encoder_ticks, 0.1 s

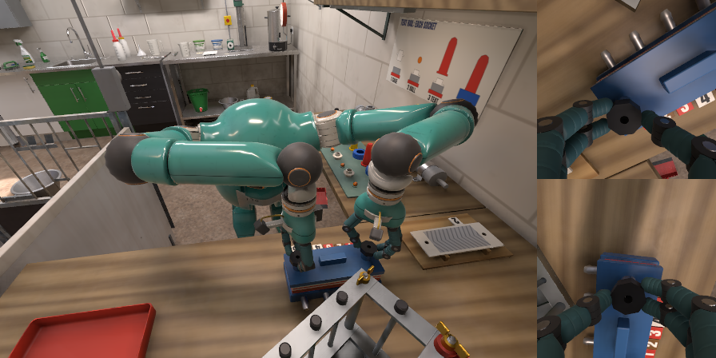R joints 140 39 -85 86 -67 89 67, 489 36 105, 1 1 -100, -99 -16 -1, 27, tips 0 -22 145, 12 22 146, -12 22 146. L joints 130 75 -79 106 -70 95 -64, 487 195 105, 0 1 -100, -57 -82 -1, 27, tips 0 22 145, 12 -21 146, -12 -23 147. Torso joints 355. Base. Camera 797 -46 552, -80 8 -60, 13 99 -5
3641,2490,1081,3026,1287,3058,2814,27,0,-22,145,12,22,146,-12,22,146,3527,2897,1146,3257,1252,3132,1323,27,0,22,145,12,-21,146,-12,-23,147,355,0,0,2048

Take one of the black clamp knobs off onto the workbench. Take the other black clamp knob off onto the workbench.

3612,2491,1127,3030,1261,3081,2491,12,0,-13,142,12,15,144,-12,14,144,3555,2898,1111,3252,1265,3118,1650,12,0,12,142,12,-14,144,-12,-14,144,355,0,0,2048
